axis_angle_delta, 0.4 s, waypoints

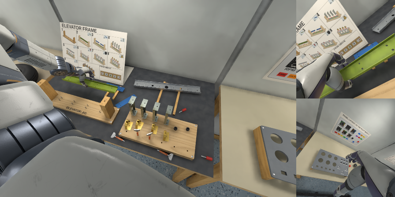R 394 -471 555, 0 0 -100, 100 0 0, 96, tips 15 -12 123, 21 106 124, 4 106 125, -13 107 122, -28 104 102. L 386 666 128, -1 0 -100, -96 -28 1, 40, tips 15 -19 124, 24 -73 125, 6 -74 125, -10 -42 56, -22 -42 51. Base. Camera 115 41 698, 51 34 -79, 56 -83 0

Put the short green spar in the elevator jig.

right position: -0.2 0.2 0.1; rotation: -0.70 -0.70 0.13 0.1
left position: -8.1 1.0 -4.7; rotation: 0.26 -0.69 -0.67 0.9; gripper: 2.5; thumb: 0.2 -2.9 -0.8; index: -0.2 1.6 -0.4; middle: 0.0 1.5 -0.5; ring: 0.0 0.0 0.0; little: 0.0 0.0 0.0
base: 0.0 -0.1 0.0
